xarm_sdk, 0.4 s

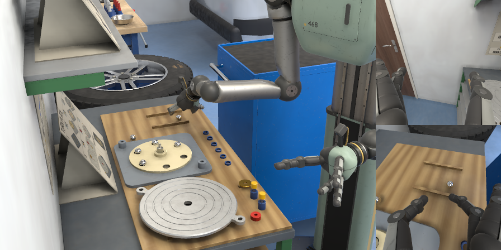R 266 -578 95, -9 -71 -70, -99 11 2, 42, tips 0 -31 145, 23 102 129, 0 29 147, -23 103 129. L 578 262 308, 97 -21 -7, -22 -97 -11, 126, tips 0 76 145, 23 -102 129, 0 -74 147, -23 -102 129. Base. Camera 1357 813 916, -57 -69 -45, -76 65 -4
right.set_servo_cartesian([265.8, -577.7, 95.2, 178.4, -45.9, -94.9])
right.set_gripper_position(282)
right.move_thumb(0.0, -30.5, 144.7)
right.move_index(23.0, 102.2, 129.4)
right.move_middle(0.0, 29.0, 146.6)
right.move_ring(-23.0, 102.6, 129.2)
left.set_servo_cartesian([577.7, 262.0, 307.9, -124.2, -82.7, -68.4])
left.set_gripper_position(850)
left.move_thumb(0.0, 75.5, 145.0)
left.move_index(23.0, -102.4, 129.4)
left.move_middle(0.0, -74.1, 146.5)
left.move_ring(-23.0, -102.4, 129.4)
base.move(0.0, 0.0, 0.0)

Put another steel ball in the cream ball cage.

right.set_servo_cartesian([225.9, -625.9, 76.5, 178.2, -45.2, -110.5])
right.move_thumb(0.0, -30.7, 144.6)
right.move_index(23.0, 102.5, 129.2)
right.move_middle(0.0, 28.5, 146.8)
right.move_ring(-23.0, 102.0, 129.3)
left.set_servo_cartesian([577.8, 261.9, 307.7, -124.1, -82.6, -68.5])
left.move_thumb(0.0, 75.8, 144.8)
left.move_index(23.0, -102.2, 128.7)
left.move_ring(-23.0, -102.2, 128.7)
base.move(0.0, 0.1, 0.0)
